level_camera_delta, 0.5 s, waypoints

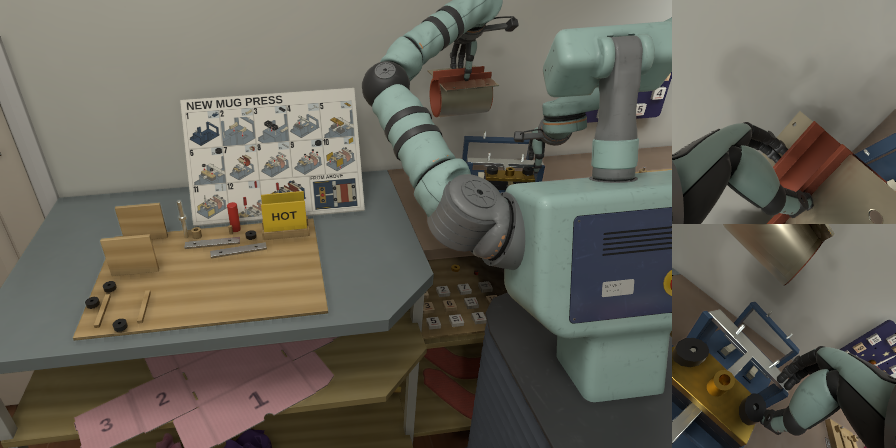R 437 550 1088, 3 99 14, 18 -15 97, 36, tips 12 16 104, 17 64 105, 3 65 105. L 287 387 1249, 0 100 0, 12 0 -99, 46, tips 13 -8 104, 18 -66 105, 3 -67 105. Base. Camera 688, -2 54 84, 100 3 0

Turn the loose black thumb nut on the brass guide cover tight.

R467500511499489500502t502498500i500500500m500501500 L497500500500500500486t500482498i500511499m500507498 B501499500
